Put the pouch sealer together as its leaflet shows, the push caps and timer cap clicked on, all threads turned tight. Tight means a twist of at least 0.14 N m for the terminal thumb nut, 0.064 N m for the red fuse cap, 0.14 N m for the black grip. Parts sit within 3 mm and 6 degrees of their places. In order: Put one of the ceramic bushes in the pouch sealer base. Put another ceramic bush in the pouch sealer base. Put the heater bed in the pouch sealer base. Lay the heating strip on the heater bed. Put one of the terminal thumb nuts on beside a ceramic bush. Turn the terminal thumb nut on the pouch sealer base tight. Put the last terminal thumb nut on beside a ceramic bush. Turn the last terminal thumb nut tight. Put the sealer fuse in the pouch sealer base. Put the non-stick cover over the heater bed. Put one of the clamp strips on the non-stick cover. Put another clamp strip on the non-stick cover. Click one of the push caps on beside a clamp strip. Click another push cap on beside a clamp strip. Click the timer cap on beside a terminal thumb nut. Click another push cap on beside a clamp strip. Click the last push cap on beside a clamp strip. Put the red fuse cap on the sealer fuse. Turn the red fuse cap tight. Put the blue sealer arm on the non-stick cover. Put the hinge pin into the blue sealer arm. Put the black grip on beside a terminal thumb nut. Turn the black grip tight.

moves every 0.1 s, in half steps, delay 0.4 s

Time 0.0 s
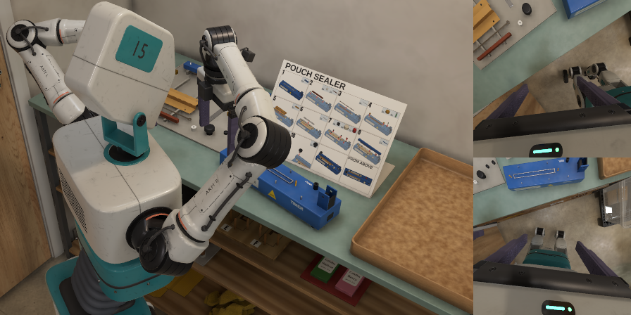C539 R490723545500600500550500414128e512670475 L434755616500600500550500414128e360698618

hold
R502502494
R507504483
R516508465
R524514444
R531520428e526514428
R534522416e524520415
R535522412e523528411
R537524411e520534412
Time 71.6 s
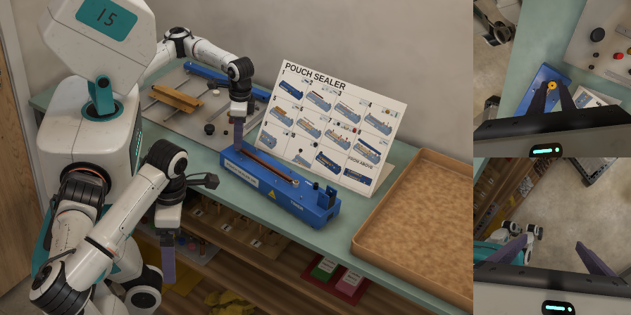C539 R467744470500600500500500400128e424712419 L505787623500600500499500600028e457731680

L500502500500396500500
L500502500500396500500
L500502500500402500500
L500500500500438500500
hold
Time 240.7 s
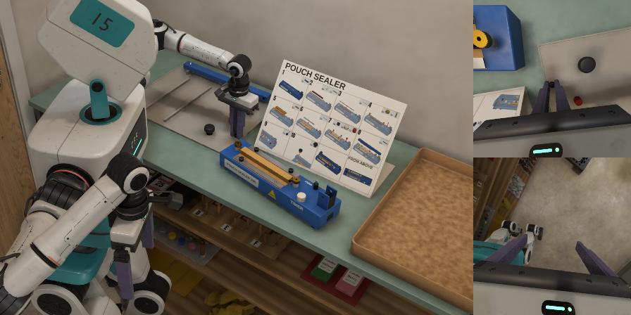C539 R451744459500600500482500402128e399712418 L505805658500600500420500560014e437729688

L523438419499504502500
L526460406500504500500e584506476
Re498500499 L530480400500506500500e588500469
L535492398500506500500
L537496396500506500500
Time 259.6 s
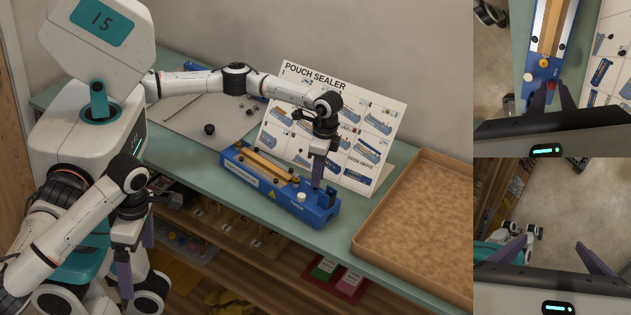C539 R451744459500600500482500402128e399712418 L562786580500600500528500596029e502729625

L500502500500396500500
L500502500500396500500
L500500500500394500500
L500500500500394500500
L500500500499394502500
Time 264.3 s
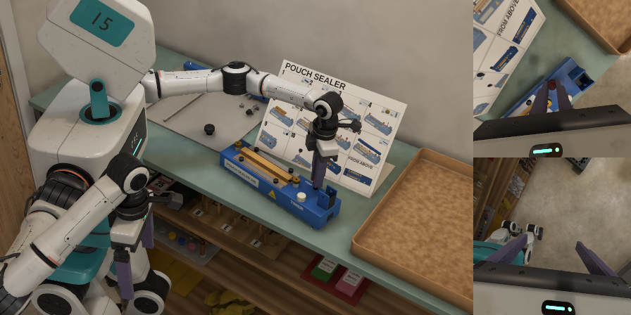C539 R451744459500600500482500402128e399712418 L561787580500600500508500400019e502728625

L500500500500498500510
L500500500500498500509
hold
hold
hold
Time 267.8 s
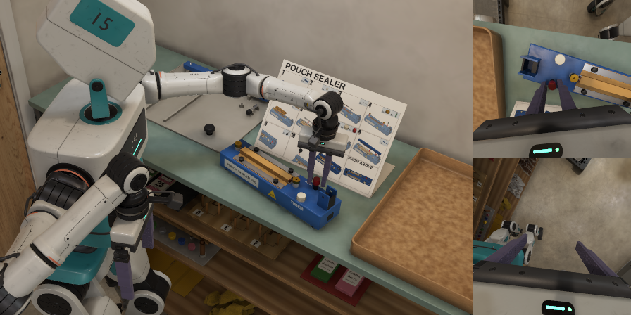C539 R451744459500600500482500402128e399712418 L562787580500600500403500523028e502730624

hold
hold
L500500500500500500487
hold
hold
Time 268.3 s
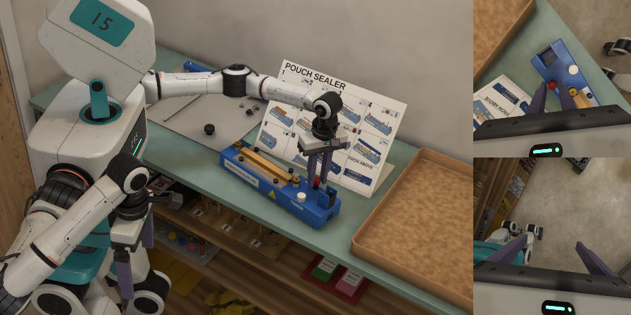C539 R451744459500600500482500402128e399712418 L562787580500600500406500467028e502731625

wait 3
L500500500500508500500
L500500500500544500500
L500500500500584500500
L500500500500602500500
L500500500500606500500
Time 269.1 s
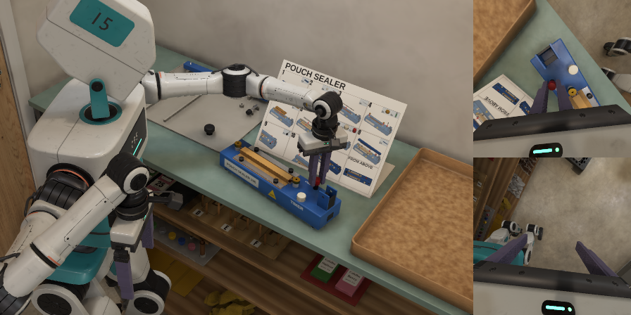C539 R451744459500600500482500402128e399712418 L561787579500600500406500467020e502731625

L500500500500606500500
L502500501500604500500
L502500501500604500500
L502500501501606498500
L502500501501606498500
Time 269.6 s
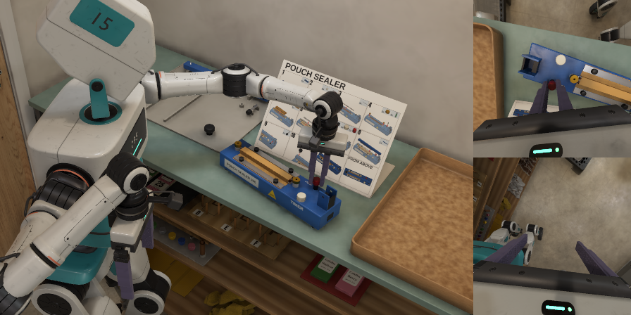C539 R451744459500600500482500402128e399712418 L561787579500600500408500539020e502730625

L502500501500606500500
L502500501500606500500
L502500501501606498500
L502500501501604498500
L502500501500604500500
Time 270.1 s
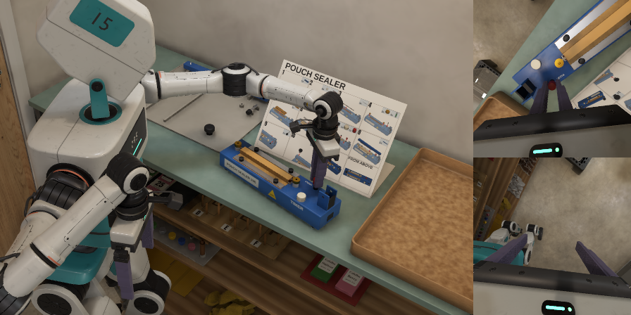C539 R451744459500600500482500402128e399712418 L561787580500600500484500599020e502730625

L502500501500606500500
L500500500500606500500
L500500500500606500500
L500500500500606500500
L500500500500606500500
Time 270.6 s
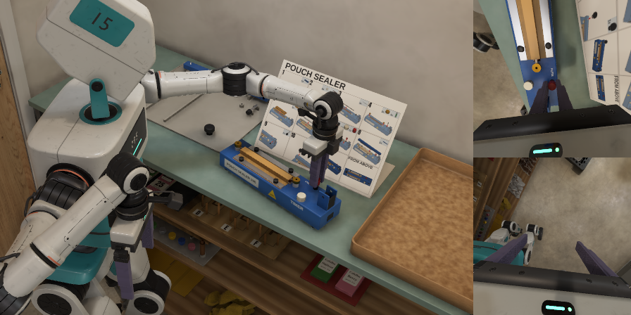C539 R451744459500600500482500402128e399712418 L561787580500600500574500567020e502729624

L500500500500606500500
L500500500500606500500
L500500500500604500500
L500500500500604500500
L500500500500606500500
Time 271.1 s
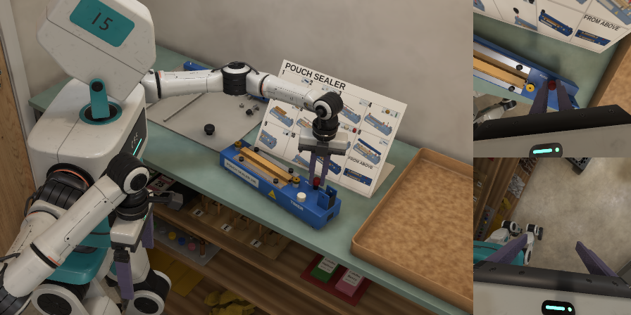C539 R451744459500600500482500402128e399712418 L561787580500600500596500472020e502729625

L500500500500606500500
L500500500500598500500
L500500500500560500500
L500500500500522500500
hold
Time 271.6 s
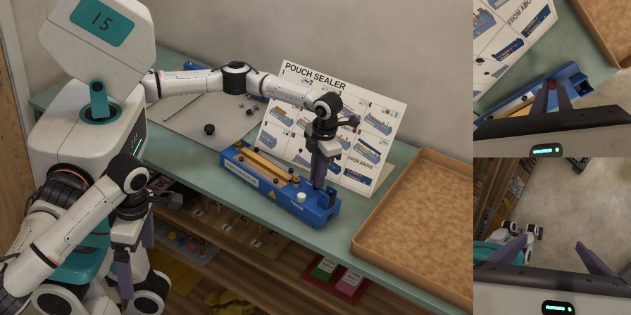C539 R451744459500600500482500402128e399712418 L562787580500600500528500404020e502728625

hold
L500500500500498500510
L500500500500498500508
hold
hold
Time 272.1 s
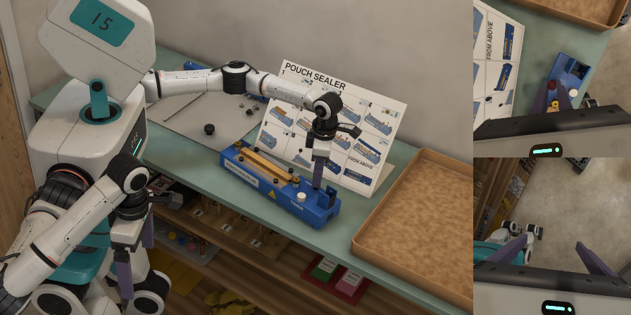C539 R451744459500600500482500402128e399712418 L562787580500600500481500402020e502728625

L500500500500494500500
L500500500500456500500
L500500500500416500500
L500500500499398502500
L500500500500394500500
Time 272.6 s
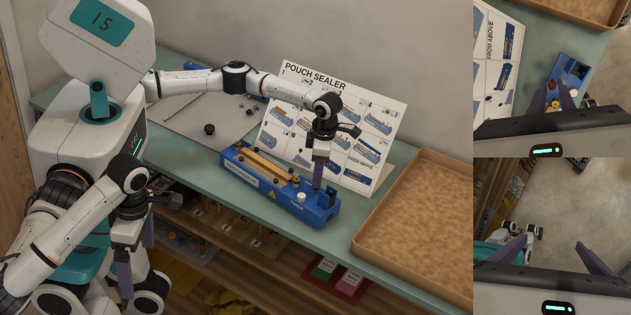C539 R451744459500600500482500402128e399712418 L562787580500600500482500402028e502728625

L500500500500394500500
L500500500500394500500
L500500500500394500500
L500500500500396500500
L500500500498396499500
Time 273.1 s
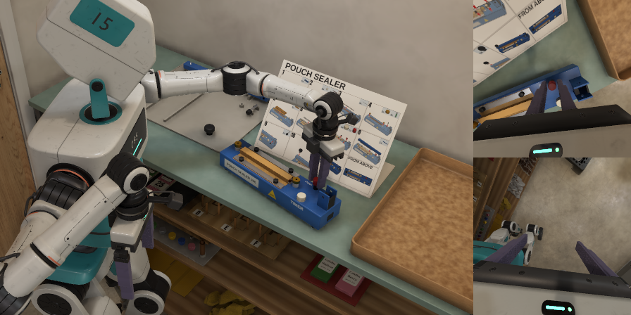C539 R451744459500600500482500402128e399712418 L562787580500600500560500420028e502728624

L500500500498394499500
L500500500500394500500
L500500500500394500500
L500500500500394500500
L500500500500396500500
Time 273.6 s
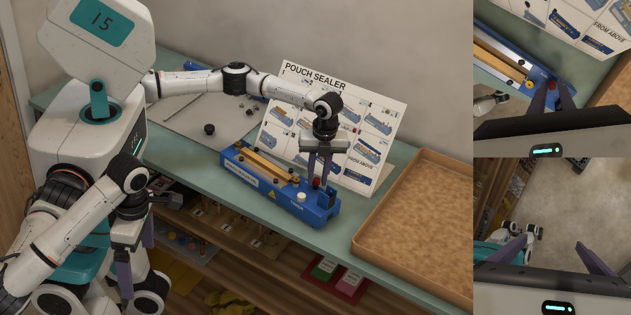C539 R451744459500600500482500402128e399712418 L562787580500600500600500508028e502729625

L500502500500396500500
L500502500500394500500
L500500500500394500500
L500500500500394500500
L500500500500396500500
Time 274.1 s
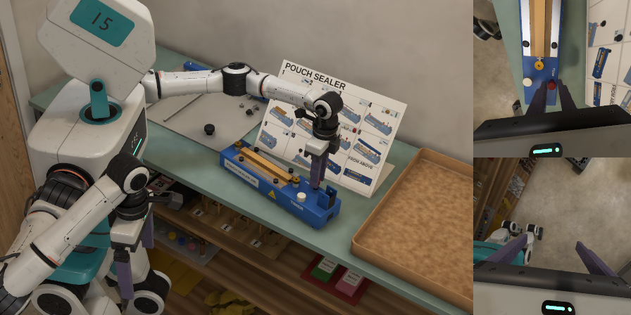C539 R451744459500600500482500402128e399712418 L562787580500600500546500589028e502729625

L500500500500396500500
L500500500500394500500
L500500500500394500500
L500500500500394500500
L500500500500394500500
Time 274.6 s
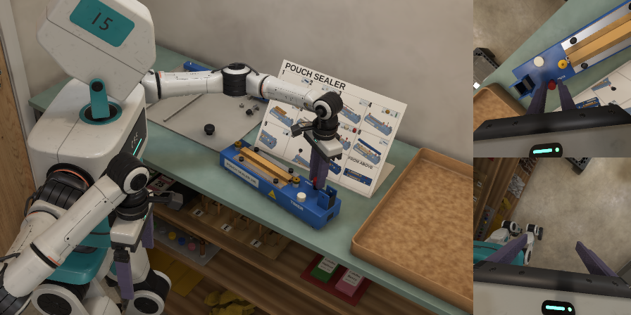C539 R451744459500600500482500402128e399712418 L562787580500600500450500587028e502730625

L500500500500396500500
L498500499499402502500
L498500499499440502500
L500500500500480500500
hold
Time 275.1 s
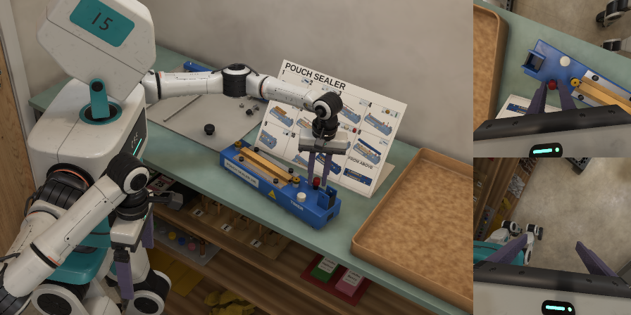C539 R451744459500600500482500402128e399712418 L562787580501600500400501503028e502731625

L500500500500500500500
L500500500500500500487
hold
hold
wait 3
L500500500500508500500
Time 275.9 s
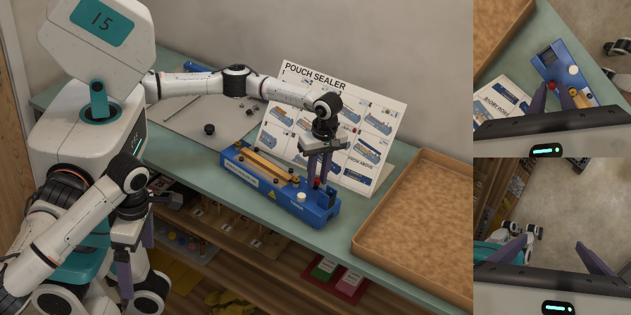C539 R451744459500600500482500402128e399712418 L561787580500600500406500467028e502731625

L500500500500544500500
L500500500500582500500
L500500500500600500500
L500500500500604500500
L500500500500604500500
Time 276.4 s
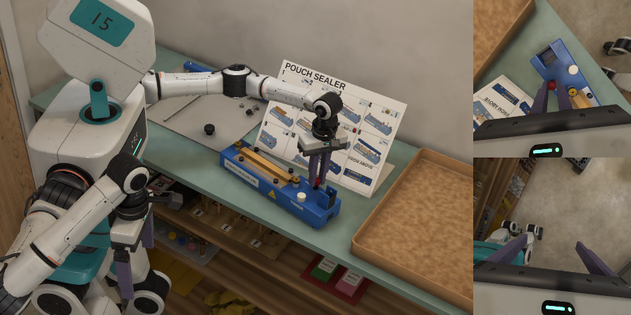C539 R451744459500600500482500402128e399712418 L561787580500600500405500469020e502731625

L500500500500604500500
L500500500500604500500
L500500500501604498500
L500500500501604498500
L500500500500604500500
